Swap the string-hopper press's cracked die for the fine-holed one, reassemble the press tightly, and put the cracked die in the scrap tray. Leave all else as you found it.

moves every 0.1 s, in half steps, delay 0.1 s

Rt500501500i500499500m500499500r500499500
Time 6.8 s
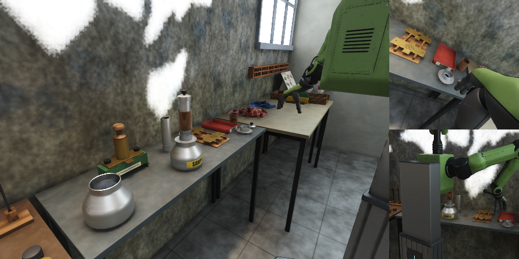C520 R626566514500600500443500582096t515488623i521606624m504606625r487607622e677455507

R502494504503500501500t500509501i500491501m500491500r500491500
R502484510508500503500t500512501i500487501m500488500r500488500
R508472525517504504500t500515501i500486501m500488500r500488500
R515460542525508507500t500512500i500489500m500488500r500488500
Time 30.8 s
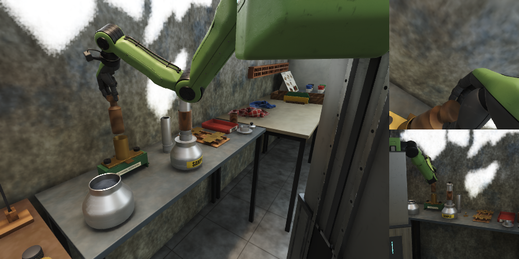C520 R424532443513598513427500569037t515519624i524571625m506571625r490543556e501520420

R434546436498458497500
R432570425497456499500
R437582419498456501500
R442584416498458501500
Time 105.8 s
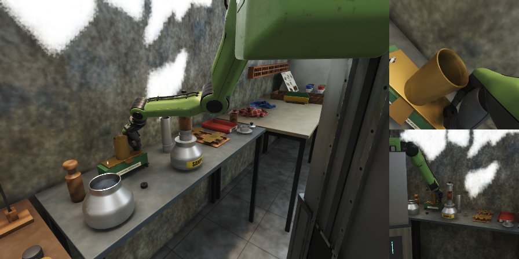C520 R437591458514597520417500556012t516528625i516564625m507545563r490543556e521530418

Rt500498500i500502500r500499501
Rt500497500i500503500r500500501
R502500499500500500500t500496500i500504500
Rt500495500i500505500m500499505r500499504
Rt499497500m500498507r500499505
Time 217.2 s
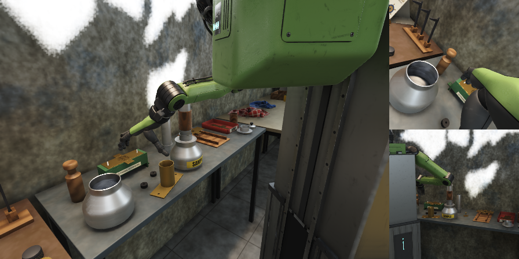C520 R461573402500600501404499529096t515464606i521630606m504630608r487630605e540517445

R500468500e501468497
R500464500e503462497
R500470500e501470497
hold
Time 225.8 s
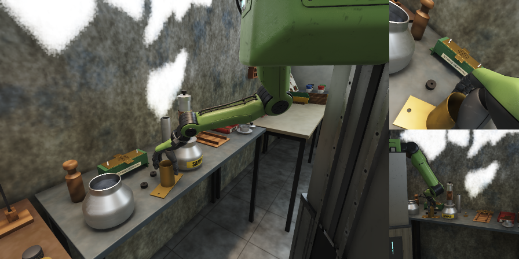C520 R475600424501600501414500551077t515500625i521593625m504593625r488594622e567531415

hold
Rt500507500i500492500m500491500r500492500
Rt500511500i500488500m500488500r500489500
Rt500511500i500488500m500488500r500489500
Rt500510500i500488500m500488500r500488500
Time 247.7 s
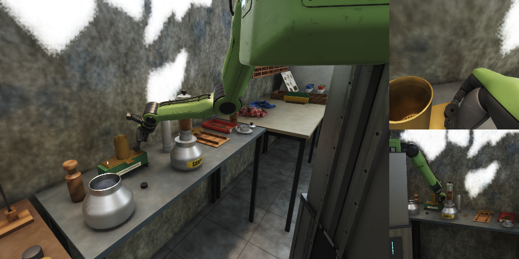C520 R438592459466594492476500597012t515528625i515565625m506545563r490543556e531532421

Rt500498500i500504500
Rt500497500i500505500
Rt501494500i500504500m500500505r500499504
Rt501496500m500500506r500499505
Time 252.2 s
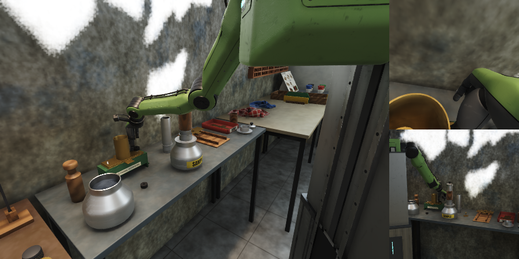C520 R430592467493600498457499590037t521510625i515580625m506543574r490540566e511527420

R533504507503500498500t491504499
R536504496t490498500
R531504485t491493500
R522504476t494490501
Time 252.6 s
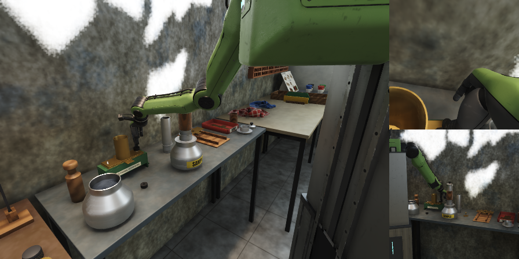C520 R435592469494600500458497591022t514525623i515580625m506543574r490540566e518528422

R507504471497498499500t498488501
R495502470t501488501
R485500477497498502500t503492501
R477500484497498502500t505495501
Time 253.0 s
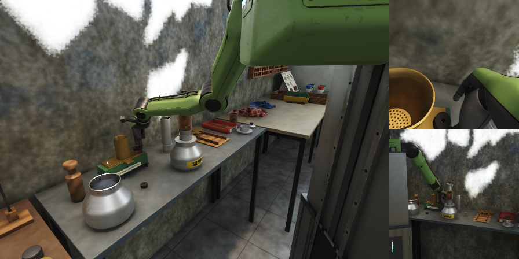C520 R437593464495600499457499590033t508514624i515580625m506543574r490540566e520529420

R475502495t505499500
R472500504498498501500t505501500
R479500516500500500500t504503500
R486498523t503505500
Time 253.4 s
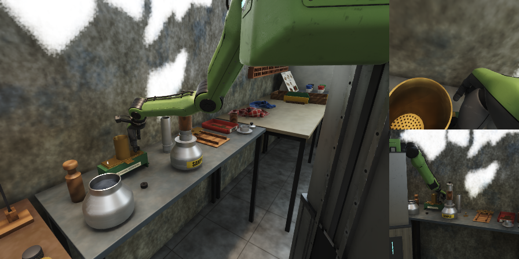C520 R432593463493600497456500590040t514507624i515580625m506543574r490540566e515529419

R497500528502502499500t501506500
R506500527503502498500t498507500
R516500525t496508500
R526500519503502498500t493508500
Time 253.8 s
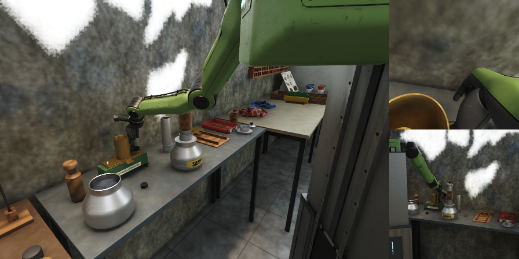C520 R430592467494600498457499590038t522509624i515580625m506543574r490540566e511527420

R534504509503500498500t490505499
R537506498503500498500t488499500
R532506484t489494500
R523504473500498500500t493490500
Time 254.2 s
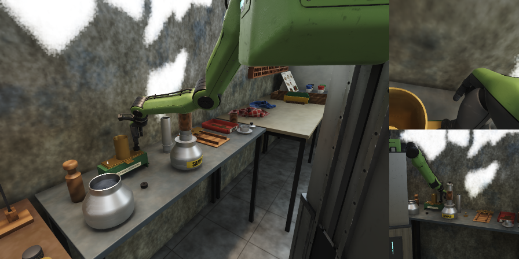C520 R434592470494600500458498591023t516523623i515580625m506543574r490540566e516527422

R508502468498498501500t497489500
R495502470497498502500t500492500
R483502478496498501500t504497501
R477502484497498502500t506499501
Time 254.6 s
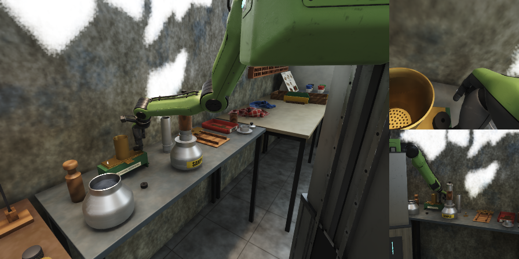C520 R437593464494600499457499590035t509512624i515580625m506543574r490540566e519530420

R472500494t506501501
R472500504498498501500t507504501
R477498515500500500500t506506500
R485500524t503507500
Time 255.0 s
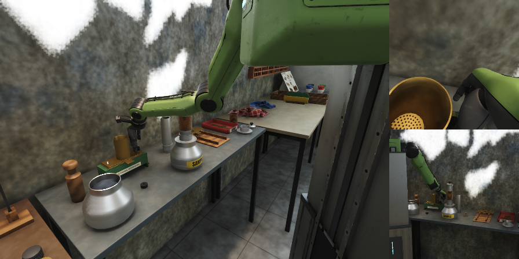C520 R432593462493600497456500590038t515509625i515580625m506543574r490540566e515529419

R495498529502502499500
R507498529503502498500t499508500
R516500525503502498500
R526502519503502498500t493506499
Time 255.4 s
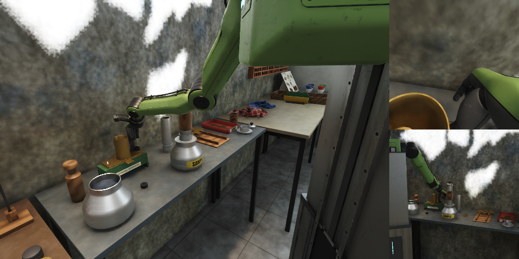C520 R430593467494600498457499590034t522512625i515580625m506543574r490540566e511527420

R533504507503500498500t492502499
R536504496503500498500t490497500
R531504485t491492500
R524506475499500498500t493488501
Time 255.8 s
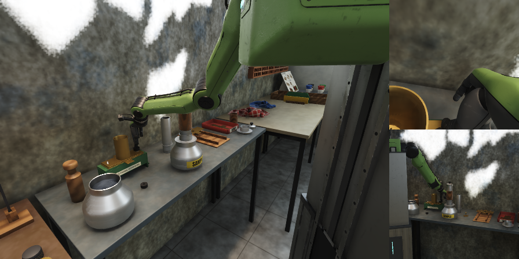C520 R434592469494600500458498591022t517525623i515580625m506543574r490540566e516527421

R509504470498498501500t496486501
R498502468497498502500t500487501
R501500476t502492500
R508500483t504497500
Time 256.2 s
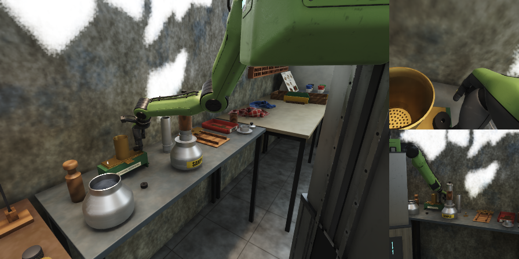C520 R437593464494600499457498590035t509512624i515580625m506543574r490540566e520530420

R510500493t504503500
R506500498
Rt502504500
hold
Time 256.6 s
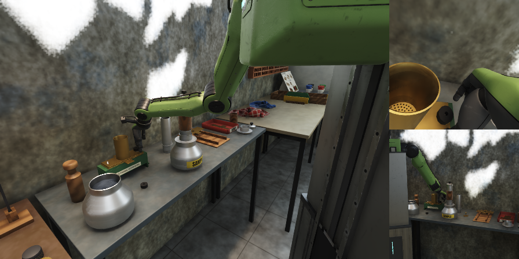C520 R438593462494600498457499590035t514512624i515580625m506543574r490540566e523530420

hold
hold
R494500502
R485500503
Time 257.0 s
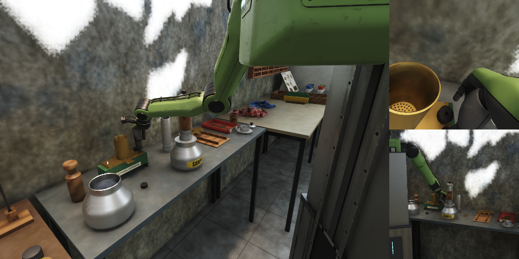C520 R438593462494600498457499590034t515513624i515580625m506543574r490540566e523530420

R478500500498498501500
R477500498
R474500500498498501500
R471500507t503503501
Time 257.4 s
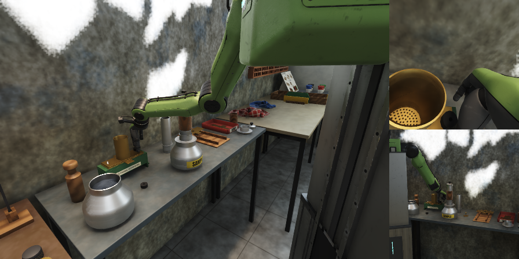C520 R434593462494600497456500590036t512510624i515580625m506543574r490540566e517529419

R475498516t504505501
R483498525t504507500
R495498529502502499500t502509500
R506498532503502498500t499510500
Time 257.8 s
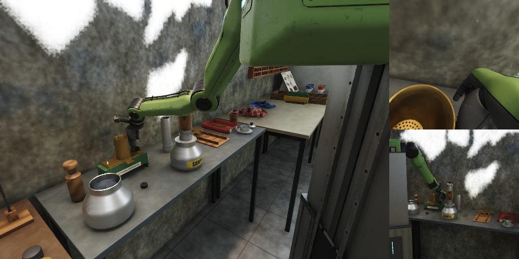C520 R430593464493600497456500590039t517508625i515580625m506543574r490540566e513528419

R517498527503502498500t496509500
R528502520503502498500t493507499
R533504507t491502499
R534504497503500498500t490497500
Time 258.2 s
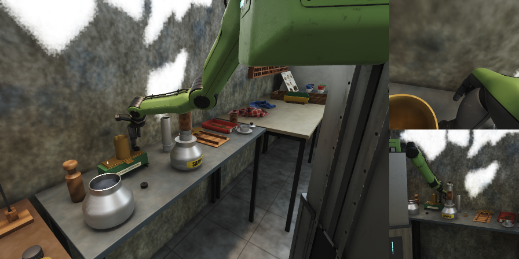C520 R432592469494600499458499591026t522521624i515580625m506543574r490540566e513527421

R530504483t492492500
R521504474500498500500t495489501
R507502471498498501500t498487501
R495502470497498502500t501489501
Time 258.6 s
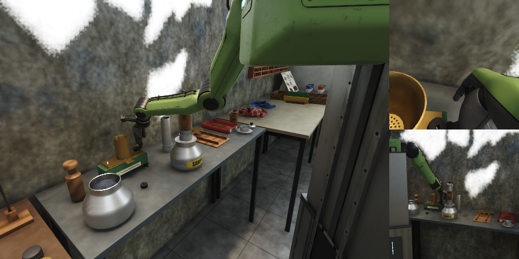C520 R437593467495600500458498591026t511521623i515580625m506543574r490540566e519529421

R483500478497498502500t503493500
R477500484497498502500
R473500496t504500500
R474502505t504503501
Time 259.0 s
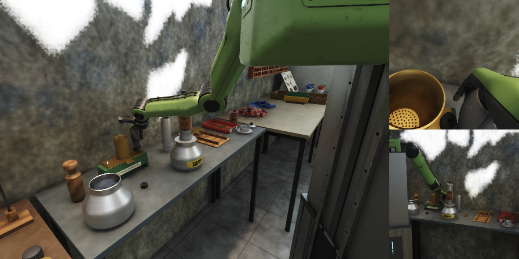C520 R435593462493600498456499590038t511508624i515580625m506543574r490540566e519530419

R479500516t504505501
R485498521t503507500
R494498528502502499500t502509500
R506500532503502498500t500510500
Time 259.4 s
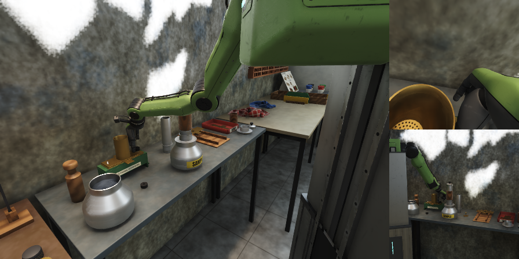C520 R430593464493600497456500590040t517507625i515580625m506543574r490540566e513528419

R517500527503502498500t497510500
R527502523503502498500t493509499
R528504520503502498500t491504499
R524504518502500496500t490498500
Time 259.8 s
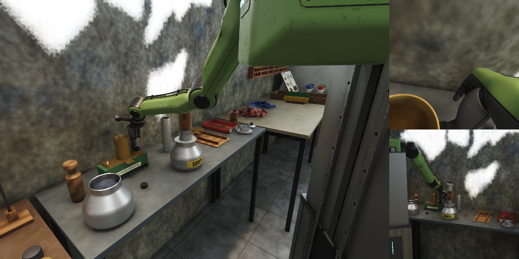C520 R431593469494600499458498591027t522520624i515580625m506543574r490540566e513527421

R526502507503500498500t492495500
R529498493t499495500
R529500479t502495500
R522500471
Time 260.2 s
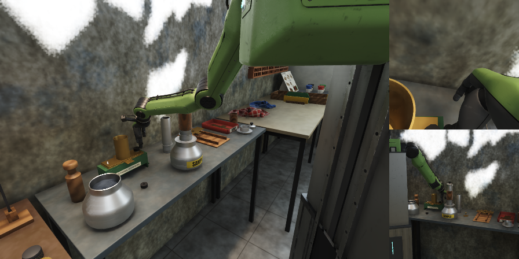C520 R437593471495600501459497591030t512517624i515580625m506543574r490540566e518528422

R509500466498498501500
R496500462496496501500t501504500i500496500
R491502468499490496500t501505500
R490502478503482491500t501512499i501490499m500500498r500500498
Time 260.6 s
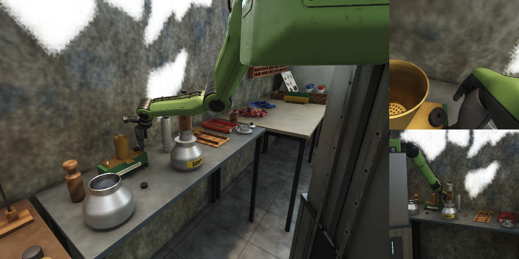C520 R440593464495600500457498590032t515514624i515579625m506543574r490540566e523530421

R491500482507474486500t500503500i500497500m500501500r501500500
R490500480510466482500t501510499i501490499m500500498r500500499
R488500482511462481500t500496501i499503501m500500501r500500501
R490502485512462482500r500500501
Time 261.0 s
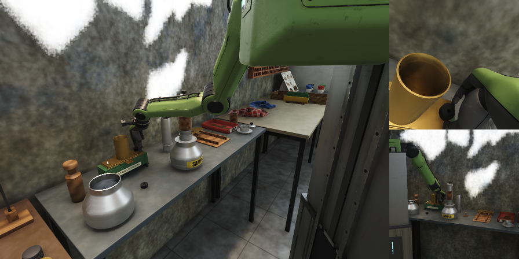C520 R438593460504600504442499581020t515523624i516571625m506544573r490540565e521531419

R493500490513464487500
R498500494512468490500m500500501
R499500496511474491500
R501500497508480495500t500506500i500494500
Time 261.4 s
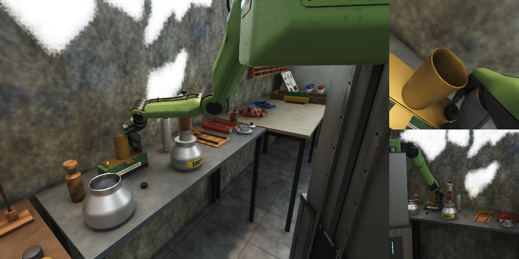C520 R437593458512598515423500563026t515518625i515575626m506544574r490540566e521531418

R499500498t500513500i500487500
Rt500513500i501487500
Rt500504499i500495499
Rt501510497i502489496m500500498r500500498
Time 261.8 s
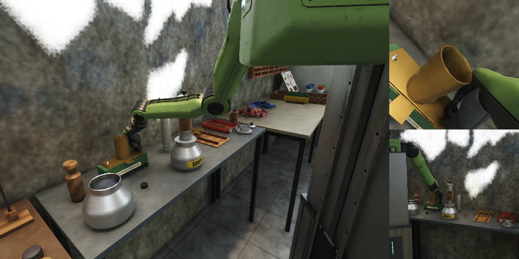C520 R437593458513597520417499556013t515527625i515566626m506544574r490540566e522532418

Rt502518494i503481493m500500497r500500497
R499500498500502500500t502522493i504477492m500500497
R500498500495512503500m500500497r500500497
R500498500488526508500t502522493i503478492m500500497r500500497
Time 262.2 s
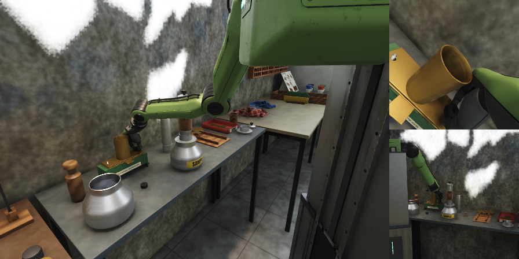C520 R437593459513597519418500557010t515529624i516564625m506544571r490540563e521531418

R501498502484538513500m500500497
R502498503483542518500m500500497r500500497
R504498502484544520500
R504498502484542523500t505522492m500500497r500501497
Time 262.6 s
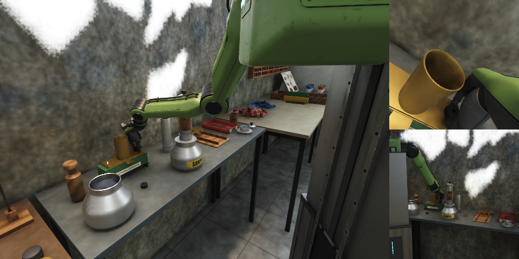C520 R437593459508599507433500575010t513529624i516564625m506544568r490541560e521531418

R507500503485542524500
R507500503486540526500m500500497r500501498
R507500500486536530500
R507500500487530535500
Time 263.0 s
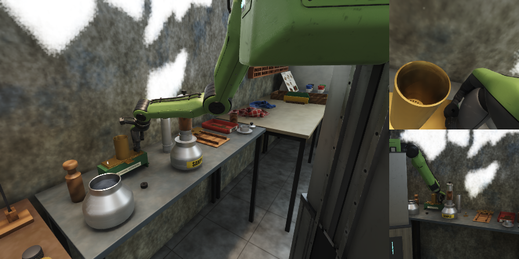C520 R437593459491599496458500591010t514529624i516564625m506544565r490542557e523531419

R507500500488522537500t506522493m500501499r499501499
R507500500490516533500
R504500499494508520500
hold
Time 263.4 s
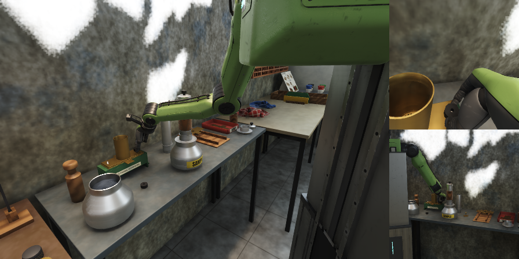C520 R438593459466594491475500597011t515529624i516564625m506545563r489543556e531532421

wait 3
Rt502511497i501489497
Rt500501500i500500501
Rt500499500i500502500
Rt500497500i500502500
Rt500496499i500503499
